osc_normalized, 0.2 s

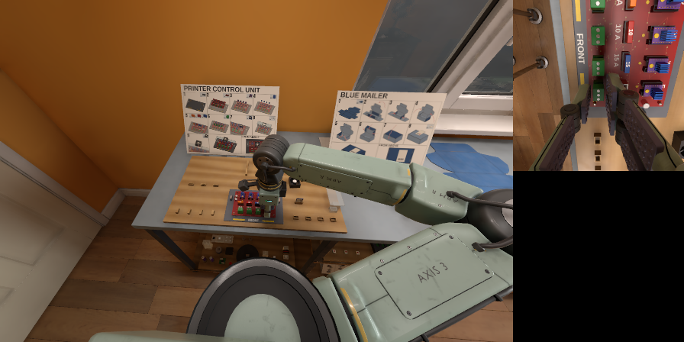R 524 -10 57, 0 -1 -100, 100 0 0, 18. Base. Head 4 48. Camera 235 5 568, 67 5 -74, 7 -100 0

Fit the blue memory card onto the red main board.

[0.000, 0.000, 0.006, 0.000, 0.000, 0.000, 0.56, 0.000, 0.000, 0.000, 0.000, 0.000]
